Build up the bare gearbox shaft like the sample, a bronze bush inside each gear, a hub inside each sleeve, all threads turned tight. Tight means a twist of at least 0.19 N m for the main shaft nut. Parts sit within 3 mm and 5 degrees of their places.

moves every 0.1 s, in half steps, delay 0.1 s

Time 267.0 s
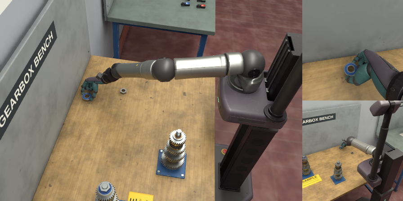C550 R435805514467584457421500561030t515515624i514576625m506544570r490540562l479540556e528712472

R527444479500490500500m500500497r500501497l500500498
R550436460500484500500e505440452
R572432441500478500500m500500497r500501497l500501498e513430431
R588430426500476500500e519426421
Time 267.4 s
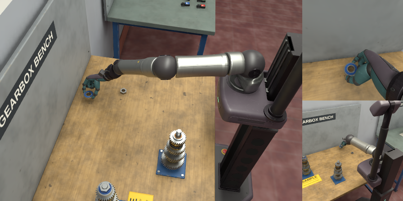C550 R439797510469584455418500557029t515515624i514576625m506544567r490541559l479540554e528705468

R597428418500474500500m500500497r500501498l500501498e525424419
R600430417500474500500e530422425
R602432414498474499500e536426428
R602432414498474499500m500501499r500501499l500501499e540426433
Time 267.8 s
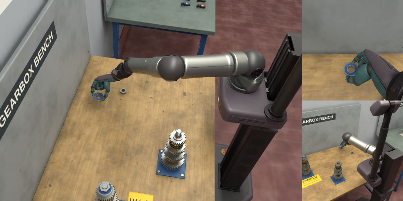C550 R454786497475584452411499545029t515515624i514576625m506544563r490542557l478541552e531693455

R602432414498472499500e544426438
R601430416500472500500e549426441
R601430416498472499500e553426446
R601428416498470499500e557424450
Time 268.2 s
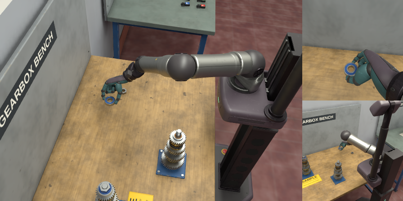C550 R470775483482584449405499532030t515515624i514576625m506545563r490542556l478542551e538680444

R598424416498470499500e563424453
R597420418498468499500e568424456
R595418419498466499500
R593414422500464500500
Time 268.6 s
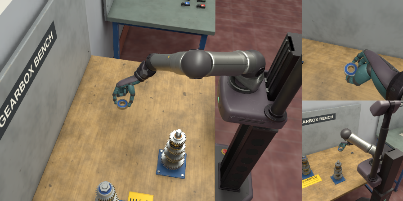C550 R486763469491584447401500516030t515515624i514576625m506545563r490542556l478542551e548668435

R590412423500464500500
R590410423500462500500e592416482
R591410421498460499500e597420485
R591412421498458499500
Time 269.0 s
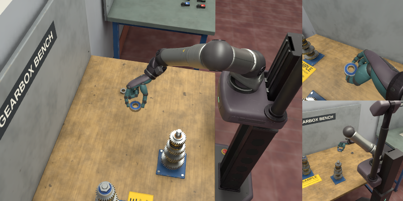C550 R501750456501584446400499497030t515515624i514576625m506545563r490542556l478542551e562654431

R592418420498456499500
R596428417498456499500
R602440414500456500500e611438505
R607454410501456498500e611448505
